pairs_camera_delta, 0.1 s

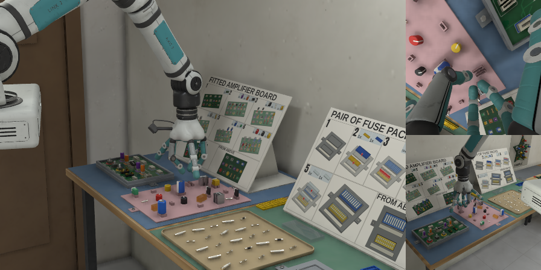R -44 97 1855, 0 97 24, 85 -13 50, 17, tips 0 -16 146, 112 -36 129, 9 13 147, -10 14 146, -113 -36 129. Base. Camera 650, 0 -96 -27

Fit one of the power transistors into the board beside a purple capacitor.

position x=+54 y=+13 z=-39 rotation rx=-1.1 ry=+0.1 rz=-0.4 grip=-1 index index_x=+0 index_y=+0 index_z=+0 middle middle_x=+0 middle_y=+0 middle_z=+0 ring ring_x=+0 ring_y=+0 ring_z=+0 little little_x=-1 little_y=-1 little_z=-1 | base forward=+0 left=+0 turn_left=+0.0
